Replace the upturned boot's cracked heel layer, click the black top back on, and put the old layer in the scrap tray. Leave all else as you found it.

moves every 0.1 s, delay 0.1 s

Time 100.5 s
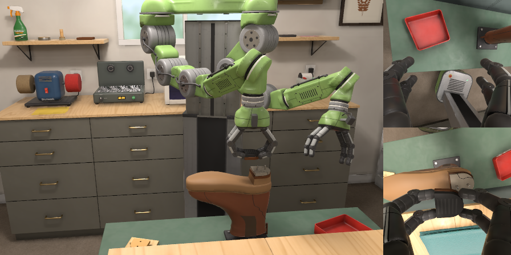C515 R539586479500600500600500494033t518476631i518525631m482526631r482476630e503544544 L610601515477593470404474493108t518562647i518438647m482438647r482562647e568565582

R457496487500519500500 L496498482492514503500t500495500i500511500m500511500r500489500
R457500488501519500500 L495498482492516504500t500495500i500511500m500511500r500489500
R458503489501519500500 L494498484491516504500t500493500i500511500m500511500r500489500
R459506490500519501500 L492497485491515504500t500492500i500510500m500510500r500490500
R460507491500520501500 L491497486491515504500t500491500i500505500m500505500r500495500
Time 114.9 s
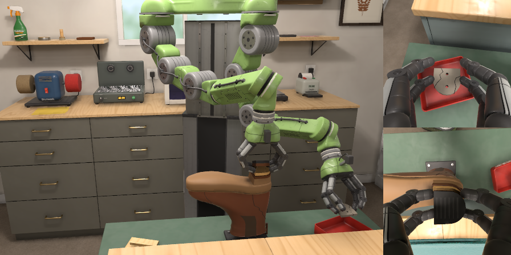C515 R549598483499600501600501510038t518473631i518528631m482528631r482474631e507546546 L617629484513574435402500480041t518528647i518471647m482470647r482530647e562584588

Rt500497500i500503500m500503500r500497500 Lm500528491
R499498501t500494501i500506503m500506503r500494502 Lr500471491
R499492501t500494502m500504502r500494502
R499486501r500495502
R499483501499499499500i500501500 Lm500528490r500471490
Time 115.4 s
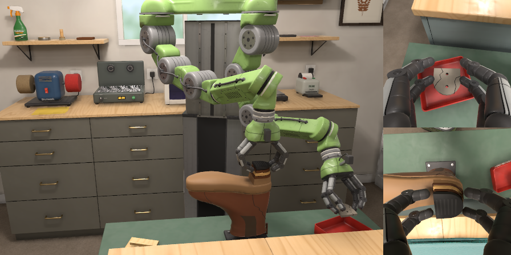C515 R549596483500600501600500509051t518467633i518534634m482534633r482468632e507546546 L617629484513574435402500480041t518528647i518471647m482470647r482530647e562584588

R499485501
R499490501 Lm500529490r500470490
hold
hold
hold
R499499502t500507497i500494497m500495497r500506497
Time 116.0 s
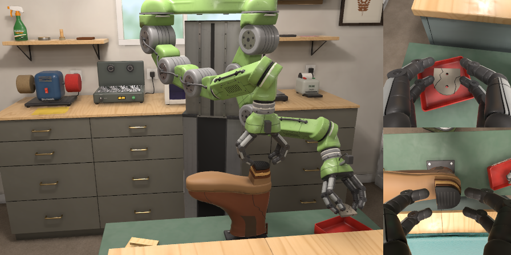C515 R549591482500600500599500510053t518466633i518534633m482534633r482466633e507544546 L617629485513574435402500480041t518528647i518471647m482470646r482530647e562584588

Rt500512497i500489497m500489497r500511497
Rt500511498i500488498m500489498r500512498 Lm500530490r500469490
Rt500507500i500490499m500490499r500511500 Lr500469489
Rt500509500i500488500m500488500r500512500
Rt500501499i500498499m500498499r500501499
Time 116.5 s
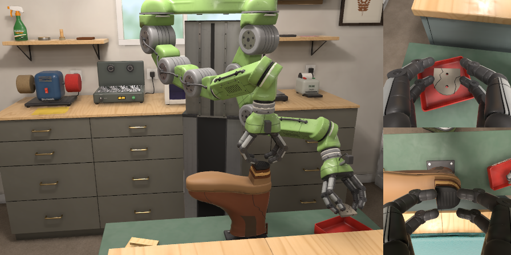C515 R549591483500600500599500510027t518479631i518521631m482521631r482480631e507544546 L617629485513574435402500480041t518528647i518471647m482470647r482530647e562584588

Rt500505497i500491495m500491495r500508495 Lr500468489
Rt500499500i500496500m500496500r500504500
Rt500502501r500503501
Rt500503502i500498503m500498503r500502503 Lm500531490
Rt500504501
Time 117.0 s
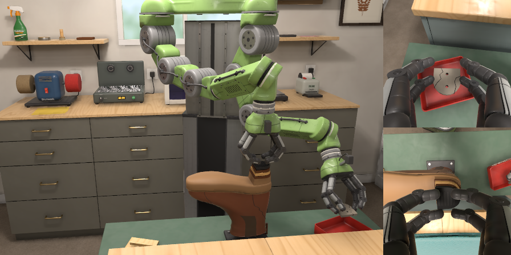C515 R549591483500600500599500510015t518483630i518513630m482514630r482486630e507544546 L617629485513574435402500480041t518528647i518471647m482470647r482530647e562584588

Rt500502500i500499500m500499500r500501500 Lm500531489
Rt500507496i500489494m500489494r500511494 Lr500467488
Rt500502500i500500499m500500499r500501500
R499502501i500502501m500502501r500498501 Lm500532489
R499506501
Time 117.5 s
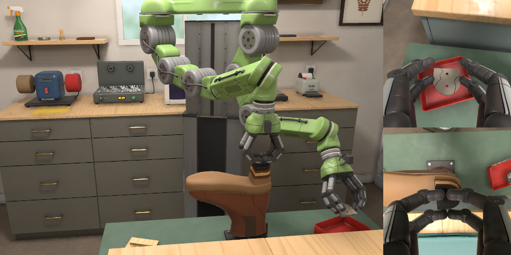C515 R549591483500600500599500510003t518489629i518508629m482509629r482492629e507544546 L617629485513574435402500480041t518528647i518471647m482470647r482530647e562584588

R499509501
R499510502
R498511502
R498515502 Lr500466488
R498517502 Lm500533489
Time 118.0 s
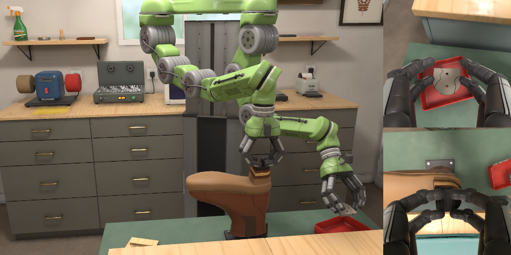C515 R549594482501600499599499510007t518488629i518511629m482511630r482488629e507545546 L616628485513574434402500480041t518528647i518471647m482470647r482530647e562584588

R498516502501500501500t500500502i500501502m500501502r500499502 Lm500533488r500466487
Rt500501501i500499500m500498500r500502500
Rt500504499i500494498m500494498r500506498
Rt500506497i500490495m500490495r500510495
R498510502t500503499i500494497m500494497r500506497 L500504499m500534488r500466487
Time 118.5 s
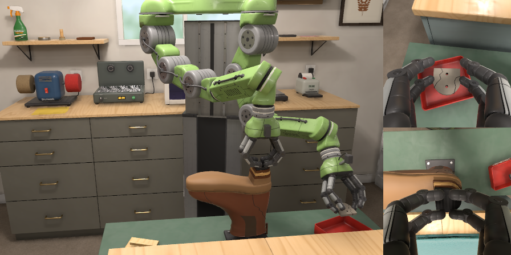C515 R549594482501600499599500510002t518490627i518509627m482509627r482491627e507545545 L617629485513574434402500480041t518528647i518471647m482470647r482530647e562584587

R498499503t500491504i500508503m500508503r500492503 L499512498500501500500
R497488503t500480507i500523506m500522506r500478506 L499521497
R495477502t500478505i500526506m500526506r500474506 L499526498500501500500m500534487
R486472501t500484503m500519503r500481503 L499525500499501500500r500465487
R471473500t500492501 L498523502m500535487
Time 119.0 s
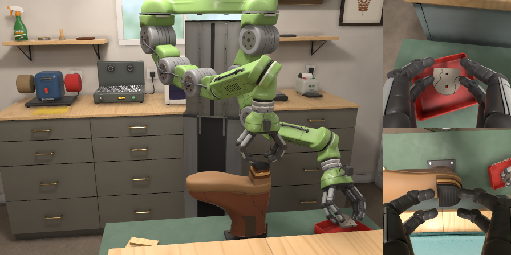C515 R548589482500600500599500510039t518472632i518527632m482527632r482473632e507544545 L617639483512575435402500482041t518528647i518471647m482470647r482530647e563586586

R459477498t500497500 L498520502
R453482497e476489502 L499519501e501503498
R457487497e478485503 L500514500e502503498
R468491498 Lr500465486
R481495499e491490501 L500501501e501502499
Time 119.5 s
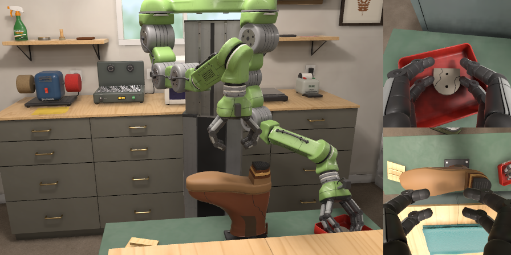C515 R527579480501600500599499510049t518467632i518533632m482533632r482467632e496540547 L616649483512574434402500482041t518528647i518471647m482470647r482530647e563588586

R492497501 Lm500536486
hold
Lr500464486
hold
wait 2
L498499501m500537486
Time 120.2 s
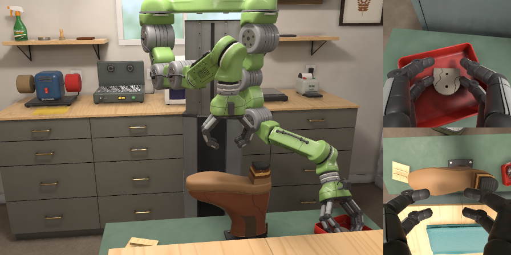C515 R524578480500600500599500510049t518467632i518533632m482533632r482467632e493537547 L617649483512574434402500482041t518528647i518471647m482470647r482530647e563588585

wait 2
Lm500537485
Lr500464485
Lm500514497r500487497
Lm500490500r500510500
Lm500487500r500513500
Lm500486500r500514500
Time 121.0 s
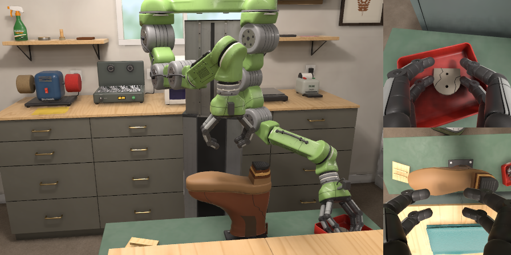C515 R524578480500600500599500510049t518467632i518533632m482533632r482467632e493537547 L616649483512574434402500482041t518528647i518471647m482469647r482532647e563588586

Lm500496500r500504500
Lm500504500r500496500
Lm500506500r500494500
Lm500505500r500495500
hold
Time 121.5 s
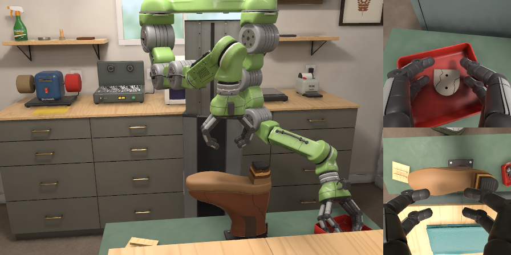C515 R524578480500600500599500510049t518467632i518533632m482533632r482467632e493537547 L616649483512574434402500482041t518529647i518471647m482461647r482539647e563588586

hold
L500490501t500505500i500495500m500503500r500497500
L500480501t500508500i500492500m500499500r500501500
L499474501m500499500r500501500
L499472499t500504500
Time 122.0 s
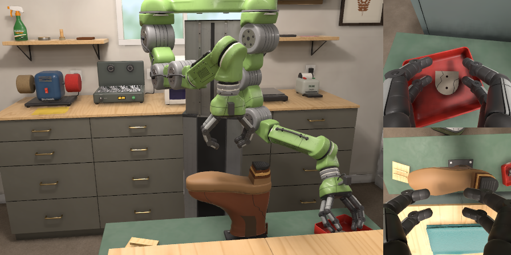C515 R524578480500600500599500510049t518467632i518533632m482533632r482467632e493537547 L616643483512574434402500482052t518534647i518466647m482464647r482536647e563587586

L501467493
L503464486
L503470484
L502480486
L501489492
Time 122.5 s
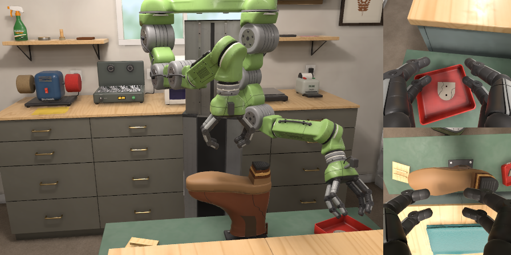C515 R524578480500600500599500510049t518467632i518533632m482533632r482467632e493537547 L617628477512574434402500482057t518537647i518464647m482463647r482537647e565585583

hold
L499498501
hold
hold
hold
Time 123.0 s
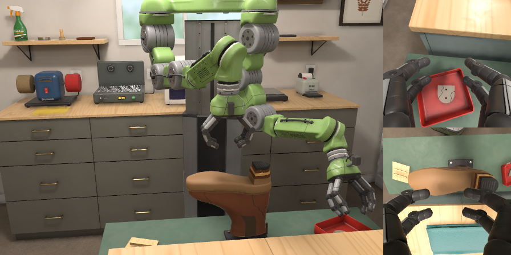C515 R524578480500600500599500510049t518467632i518533632m482533632r482467632e493537547 L618626476512574434402500482057t518537647i518464647m482463647r482537647e566584581

hold
hold
hold
hold
hold
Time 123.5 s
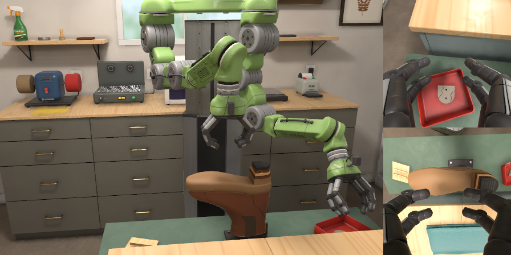C515 R524578480500600500599500510049t518467632i518533632m482533632r482467632e493537547 L618626476512574434402500482057t518537647i518464647m482463647r482537647e567584581

hold
hold
hold
hold
hold
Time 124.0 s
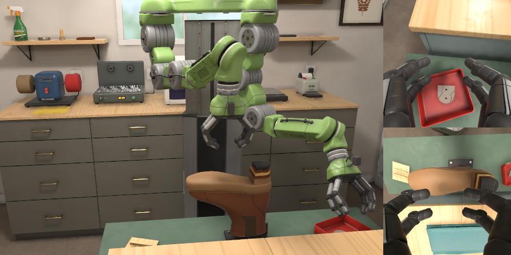C515 R524578480500600500599500510049t518467632i518533632m482533632r482467632e493537547 L618626476512574434402500482057t518537647i518464647m482463647r482537647e567584581

done
